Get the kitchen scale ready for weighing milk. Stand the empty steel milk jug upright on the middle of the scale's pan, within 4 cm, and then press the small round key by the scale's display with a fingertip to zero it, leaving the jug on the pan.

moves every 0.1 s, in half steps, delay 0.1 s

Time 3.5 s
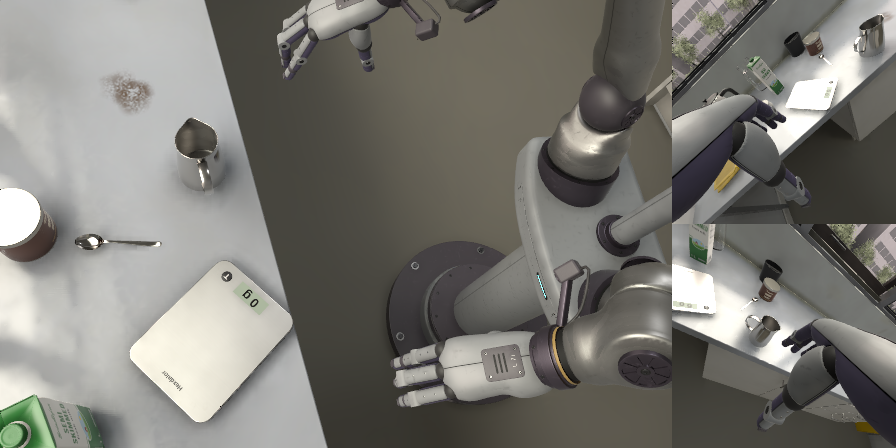C568 R523677386500600500401500489106t516488636i528615637m505616638r482616634 L561675271500600500599500512106t517512636i528385637m505384638r482384634

hold
R490502502497500501500
R479504504494502499500
R456508506487506501500
R432514511478510501500
R421518515471512500500
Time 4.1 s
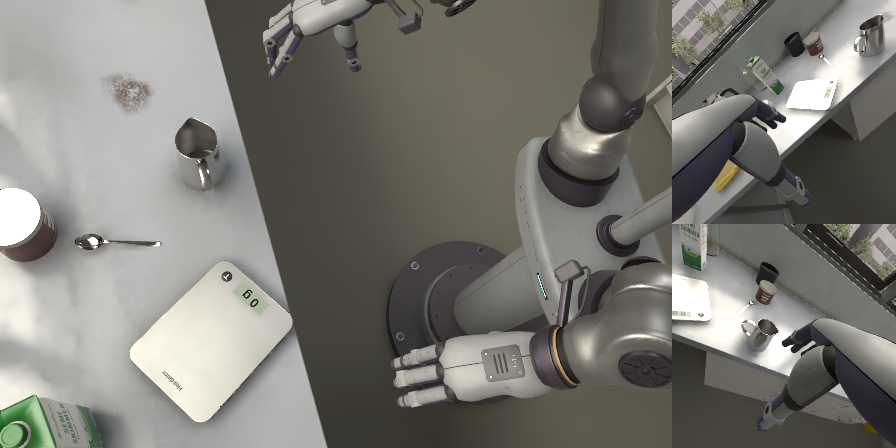C568 R516678386500600492400499492106t516488636i528615637m505616638r482616634 L561675271500600500599500512106t517512636i528385637m505384638r482384634

R420520512469512501500
R428520509468512503500
R429522508468514503500
R432524505468514503500
R431528502468514503500
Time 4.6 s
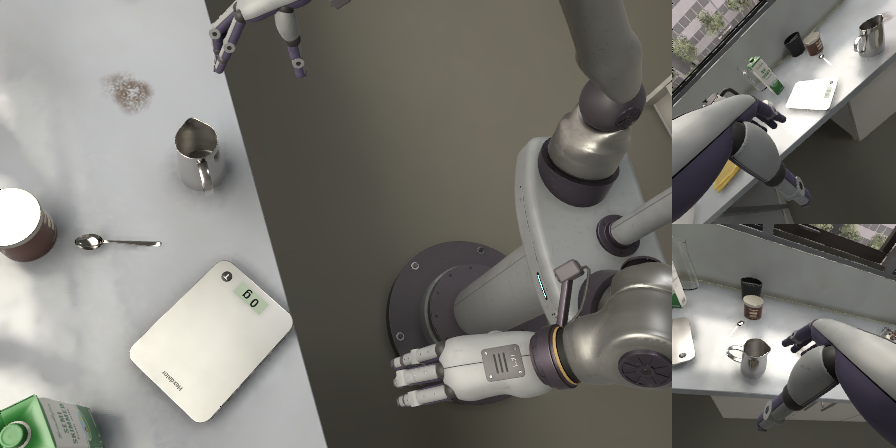C568 R495683388496593463400497504106t516488636i528615637m506616638r482616634 L561675271500600500599500512106t517512636i528385637m506384638r482384634

R434534497469514501500
R435542489469514501500
R443548481471512502500
R453550473473510501500
R471542472482508501500
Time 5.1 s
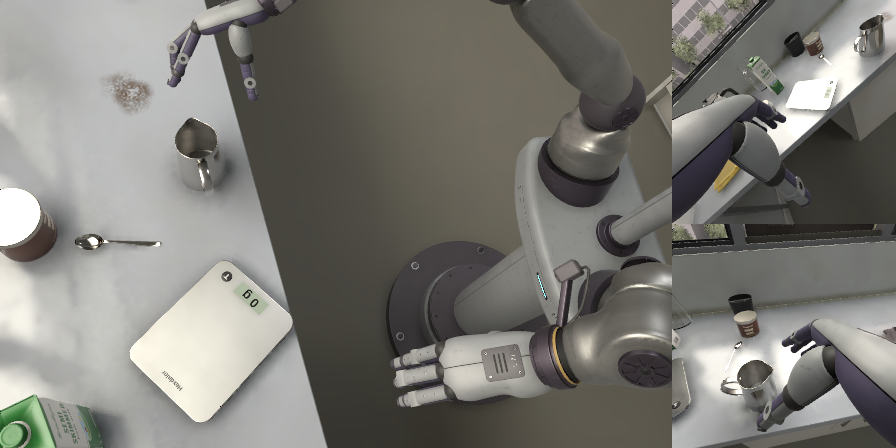C568 R478694384489578439401499516106t516488636i528615637m506616638r482616634 L561675271500600500599500512106t517512636i528385637m505384638r482384634

R484530477490504502500
R495514487
hold
R500500500
hold
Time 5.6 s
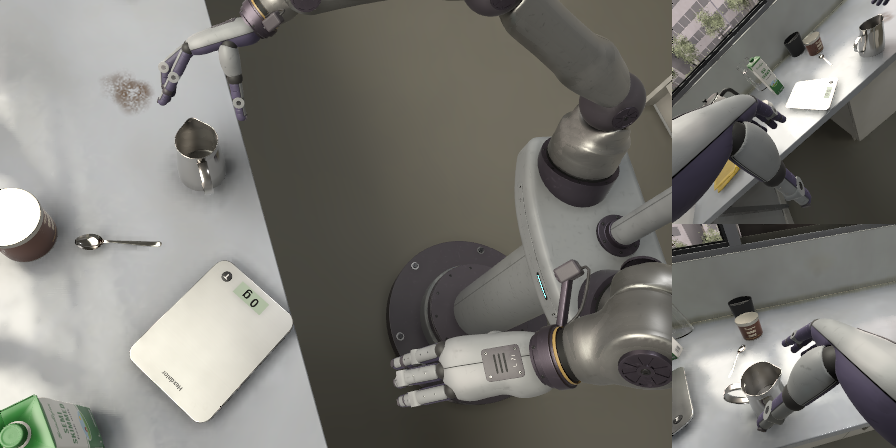C568 R475699379487574434402500519106t516488636i528615637m505616638r482616634 L561675271500600500599500512106t517512636i528385637m505384638r482384634

hold
R499508493t500506501i499494501m500494500r501494500
R497518483t500511501i499489501m500488500r501488500
R496532470t500511501i499487500m500488500r501488500
R494544460t500510500i499490500m500489500r501489500
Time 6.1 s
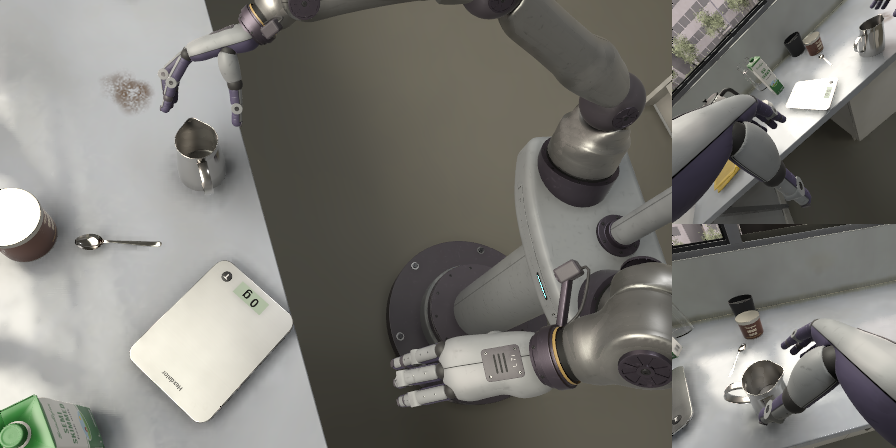C568 R474702377487574434402500519095t517496637i528607639m505608638r483608634 L561675271500600500599500512106t517512636i528385637m505384638r482384634

R491548457t500506501i500499500m500499500r500495500
R492544459t500501500i500499500m500498500r500499500
R494532469t500501500r500499500
R497520481t500509500i500494500m500496500
R500512491t500500499i500499500m500498500
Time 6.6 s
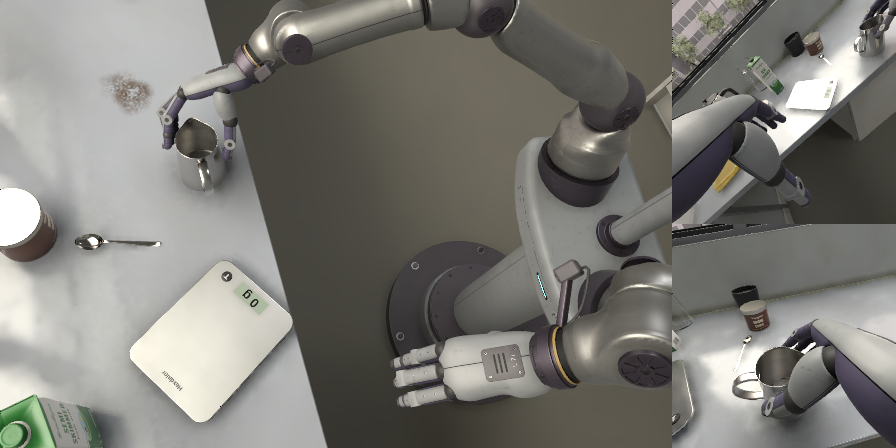C568 R472713367487574434402500519082t517503637i527600638m506601638r484601634 L561675271500600500599500512106t517512636i528385637m505384638r482384634

R499504497t500502500i500498500m500498500r500499500
Rt500497500i500501500
Rt500499500
hold
Rt500503500i500496500m500495500r500495500
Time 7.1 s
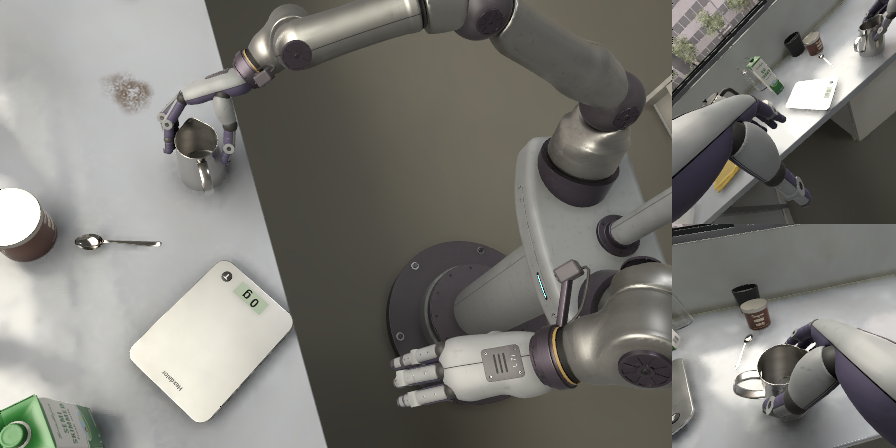C568 R472714366487574434402500519078t517505637i527599638m506599638r484600634 L561675271500600500599500512106t517512636i528385637m506384638r482384634

Rt500504500
Rt500504500m500495500r500495500
Rt500503500i500496500m500501500r500495500
Rt500499500i500496500m500501500r500495500
Ri500496500r500495500
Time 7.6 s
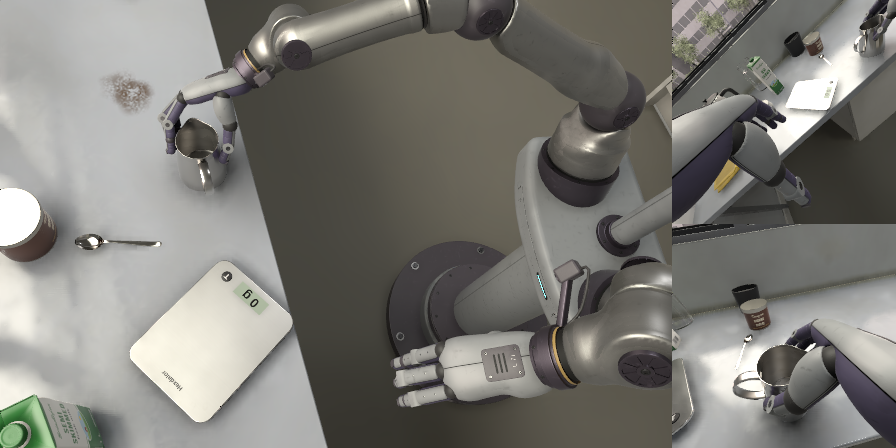C568 R472714366487574434402500519071t517507637i526593638m505596638r484593634 L561675271500600500599500512106t517512636i528385637m506384638r482384634

Ri500496500r500501500
Rt500505500i500498500m500498500r500499500
Rt500514500i500495500m500496500r500498500
Rt501522499i499490499m500494499
Rt501522498i499489499m500494499r500497499
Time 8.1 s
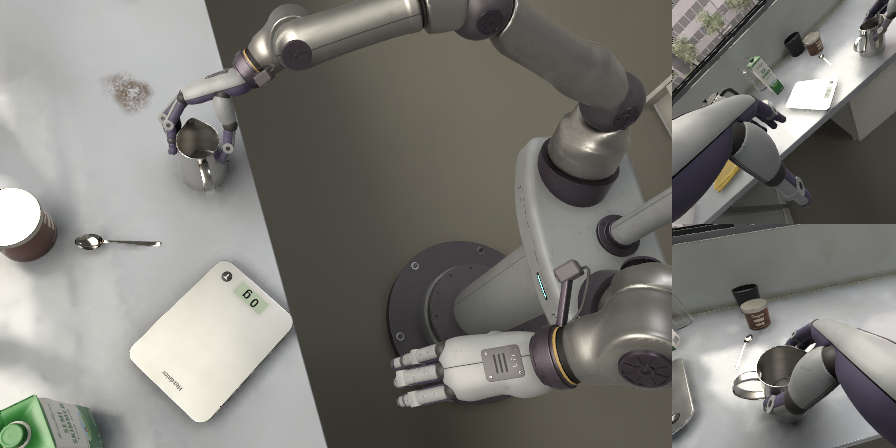C568 R472714366487574434402500519069t517508637i526591638m505595638r485592634 L561675271500600500599500512106t517512636i528385637m506384638r482384634

Rt501522498i499487499m500493499r500496499
Rm500493499
hold
hold
R500494500
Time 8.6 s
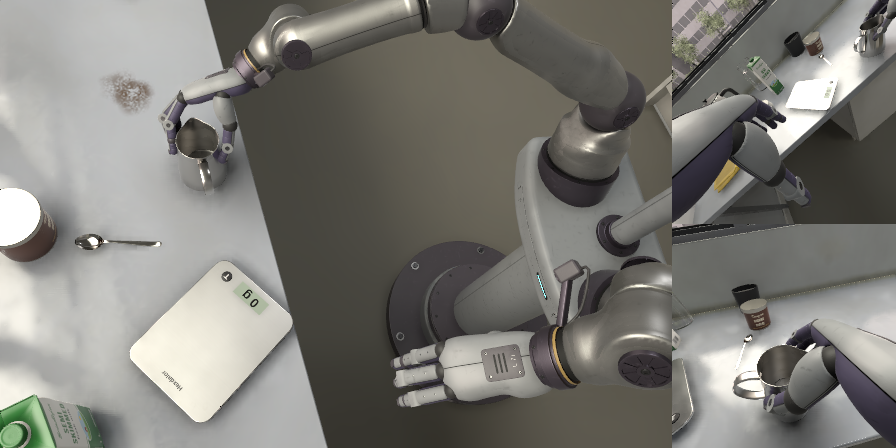C568 R472714366487574434402500519067t517509637i526590638m506594638r485591633 L561675271500600500599500512106t517512636i528385637m505384638r482384634

R500484500
R500464496
R500446489
R503448488
R503460488
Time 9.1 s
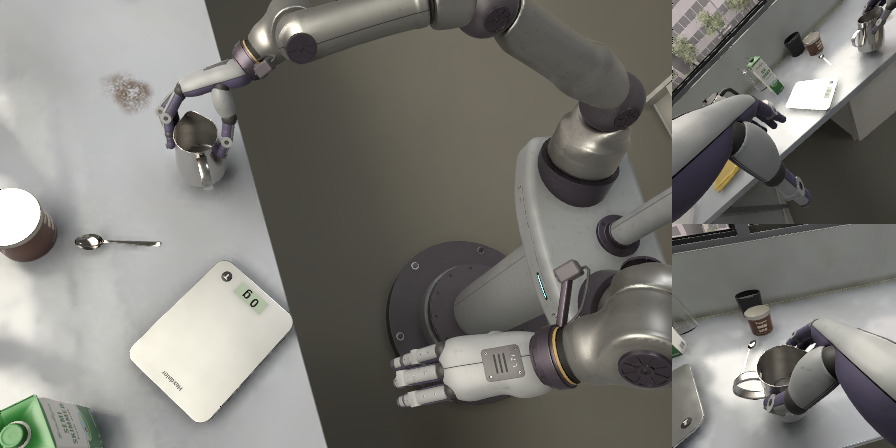C568 R472707365487574434402500519067t517509637i526590638m506594638r485591633 L561675271500600500599500512106t517512636i528385637m506384638r482384634

R501476492
R500490496
hold
hold
R501500498
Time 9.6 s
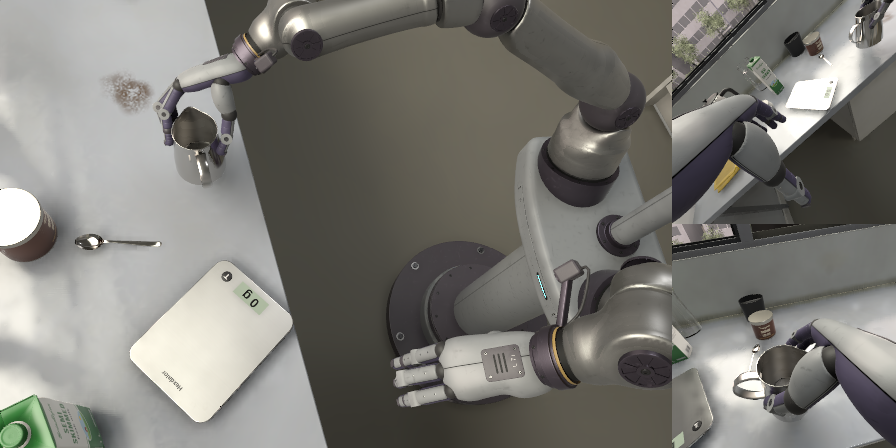C568 R472701363487574434402500519067t517509637i526590638m505594638r485591633 L561675271500600500599500512106t517512636i528385637m505384638r482384634

R502498486
R503492469
R505488441
R506486417
R511486402
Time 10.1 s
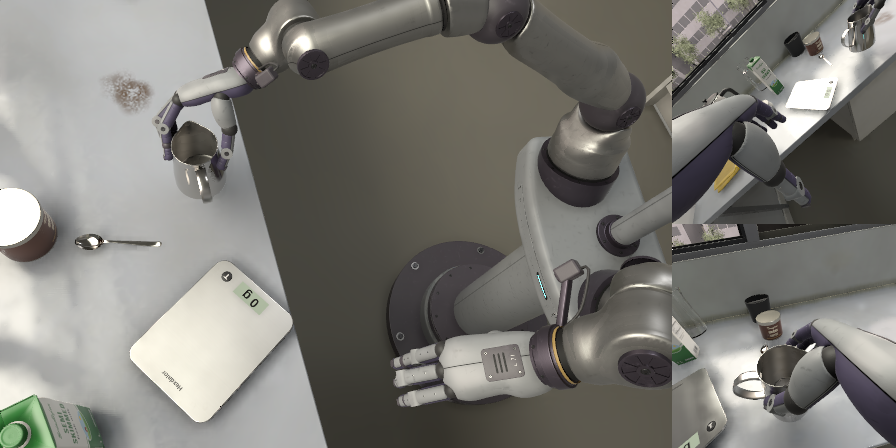C568 R473699353487574434402500519067t517509637i526590638m505594638r485591633 L561675271500600500599500512106t517512636i528385637m505384638r482384634

R511486397
R511488397
R511494397
R509496397
R509500397
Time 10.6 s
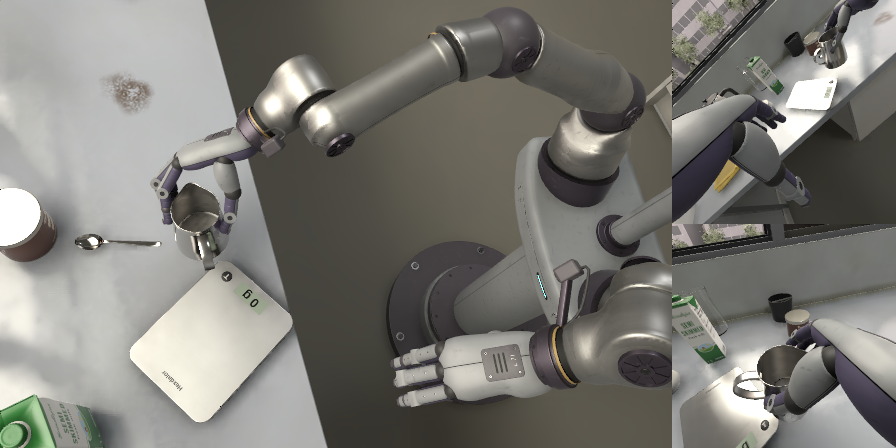C568 R476697325487574434402500519067t517509637i526590638m505594638r485591633 L561675271500600500599500512106t517512636i528385637m505384638r482384634

R511502397
R511508397
R508514407
R508520414t500522498
R507528426
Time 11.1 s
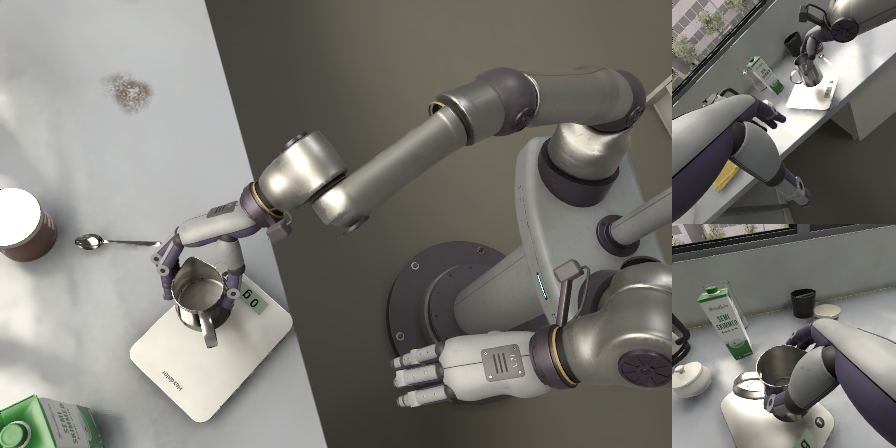C568 R479699298487574434402500519067t517509637i526590638m505594638r485591633 L561675271500600500599500512106t517512636i528385637m505384638r482384634

R506534443
R503536464
R501532478
R500524491
R499516497
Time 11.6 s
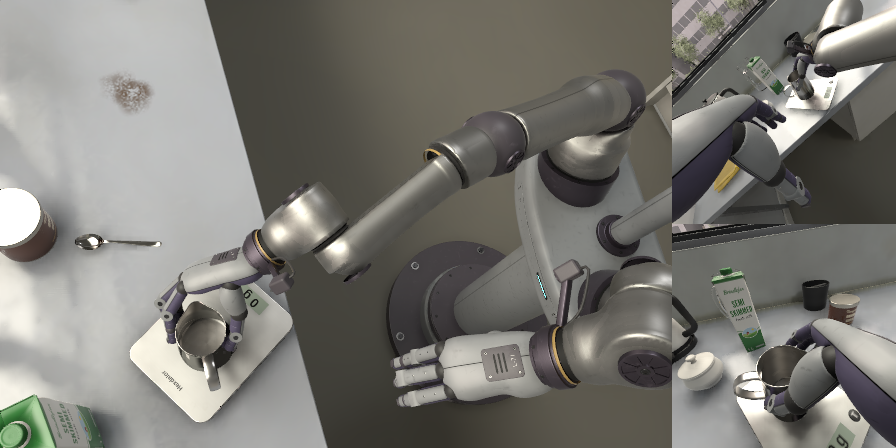C568 R480708286487574434402500519067t516509637i526590638m506594638r485592633 L561675271500600500599500512106t517512636i528385637m505384638r482384634

hold
hold
R503504499
hold
hold
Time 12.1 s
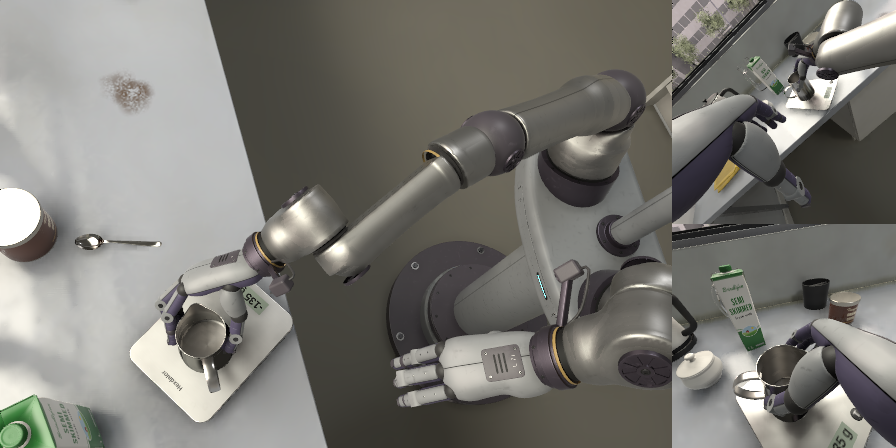C568 R480709286487574434402500519067t517509637i526590638m505594638r485591633 L561675271500600500599500512106t517512636i528385637m505384638r482384634

Rt500516499i499491499m500495499r500497500
R500502500t500506500i500497500m500498500r500499500
Rt500499500i500501500m500501500r500501500
Rt500499500i500501500m500502500r500502500
Rt500499500i500502500m500502500r500502500
